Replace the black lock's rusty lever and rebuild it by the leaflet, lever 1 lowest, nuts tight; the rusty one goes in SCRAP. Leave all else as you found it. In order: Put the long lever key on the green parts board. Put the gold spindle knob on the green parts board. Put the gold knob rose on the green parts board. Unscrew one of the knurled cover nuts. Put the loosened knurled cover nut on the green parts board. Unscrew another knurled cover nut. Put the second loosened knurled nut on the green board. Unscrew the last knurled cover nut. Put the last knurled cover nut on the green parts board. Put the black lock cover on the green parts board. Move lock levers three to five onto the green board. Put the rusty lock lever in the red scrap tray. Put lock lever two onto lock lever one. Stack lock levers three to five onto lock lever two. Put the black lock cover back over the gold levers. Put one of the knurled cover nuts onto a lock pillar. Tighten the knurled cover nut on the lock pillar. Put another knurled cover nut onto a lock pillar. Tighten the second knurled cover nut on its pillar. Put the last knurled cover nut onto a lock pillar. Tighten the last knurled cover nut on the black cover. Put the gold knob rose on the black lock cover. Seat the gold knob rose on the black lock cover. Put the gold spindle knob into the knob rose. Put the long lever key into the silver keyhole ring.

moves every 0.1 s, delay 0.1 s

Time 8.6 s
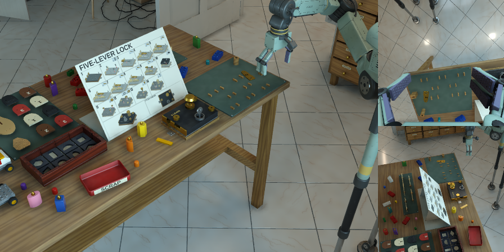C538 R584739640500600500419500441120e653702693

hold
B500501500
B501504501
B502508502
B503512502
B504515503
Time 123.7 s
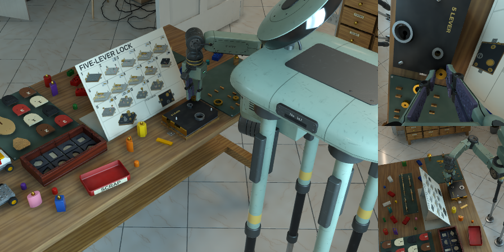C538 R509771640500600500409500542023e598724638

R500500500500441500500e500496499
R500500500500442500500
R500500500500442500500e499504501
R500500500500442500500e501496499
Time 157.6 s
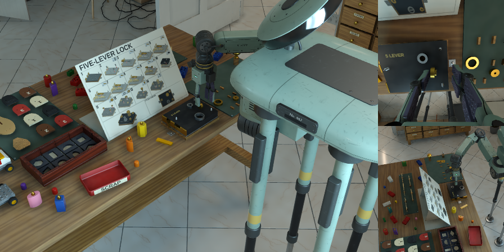C538 R518769631500600499575500566049e608711629

R505499504
R500496501
R496493497
R494491495
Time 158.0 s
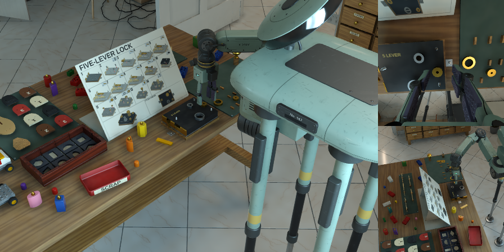C538 R519768632500600499575500566049e610711628

R495492495
hold
hold
hold
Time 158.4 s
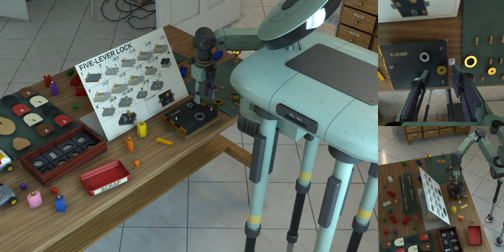C538 R518766630500600499575500566049e608709628

R500508500500500500486
R501515501
R501517501
R501513500
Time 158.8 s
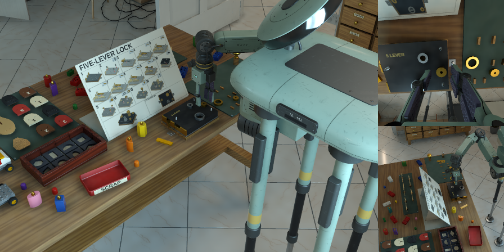C538 R518770630500600499575500566039e608710629

R500507499
R500502500
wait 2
R500500500500500500479
hold
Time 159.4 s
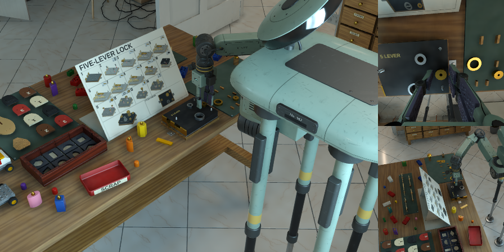C538 R518772630500600499575500566035e608712629

hold
hold
hold
hold
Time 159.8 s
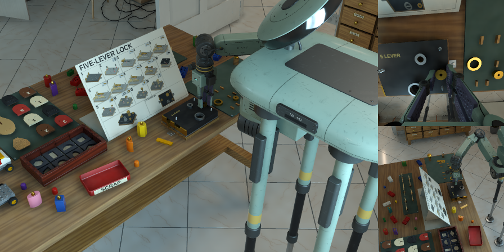C538 R518772630500600499575500566023e608712629

hold
hold
R500499500
R500492500
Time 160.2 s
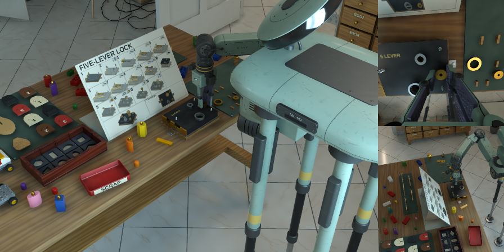C538 R518772630500600499575500566023e608712629

R500484501
R503477502501502500500
R507475504500505500500
R514482509500510500500
